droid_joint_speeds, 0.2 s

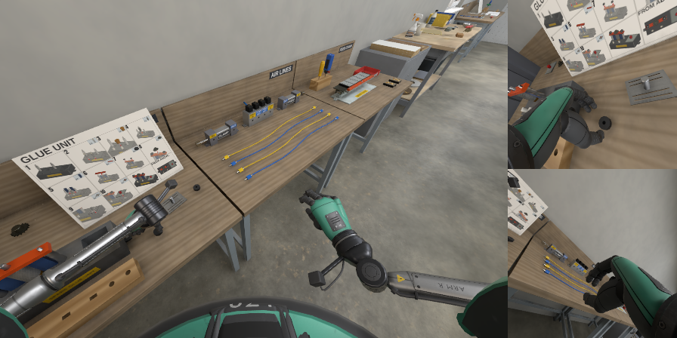R joints 20 74 -79 131 -66 -54 109, 365 -168 184, 70 11 -71, 65 31 69, 19, tips 15 30 124, 24 64 125, 6 64 125, -10 40 66, -22 39 59. L joints 6 47 -36 106 5 -94 109, 376 341 52, 1 0 -100, -32 -95 0, 45, tips 15 -17 125, 24 -77 126, 6 -77 125, -10 -40 66, -21 -39 60. Torso joints 419. Base. Head -2 47. Camera 82 -2 657, 68 -2 -74, -3 -100 0

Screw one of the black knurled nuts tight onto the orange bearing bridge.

[0.00, 0.00, 0.00, 0.00, 0.00, 0.00, -0.01, 0.79, 0.000, 0.000, 0.000, 0.000, 0.000, 0.000, 0.000, 0.000, 0.000, 0.000, 0.000, 0.000, 0.000, 0.000, 0.000, 0.01, -0.01, -0.01, -0.01, -0.02, -0.03, 0.00, 0.52, 0.000, 0.000, 0.000, 0.000, 0.000, 0.000, 0.000, 0.000, 0.000, 0.000, 0.000, 0.000, 0.000, 0.000, 0.000, 0.000, 0.000, 0.000, 0.00, 0.00, 0.00]
